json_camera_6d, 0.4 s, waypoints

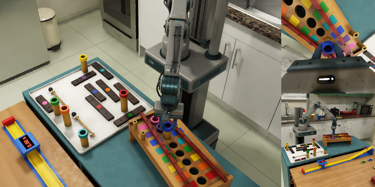R 110 135 1303, 1 73 68, -99 -9 11, 41. Base. Camera 1181, 0 -73 -68
{"arm": {"position": [0.110, 0.135, 1.303], "rotation": [-0.144, 0.675, -0.723, -0.990, -0.088, 0.114], "gripper": 0.041}, "base": [0.000, 0.000, 0.000]}

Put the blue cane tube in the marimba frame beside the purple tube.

{"arm": {"position": [0.111, 0.167, 1.334], "rotation": [-0.143, 0.676, -0.723, -0.990, -0.088, 0.114], "gripper": 0.031}, "base": [0.000, 0.000, 0.000]}
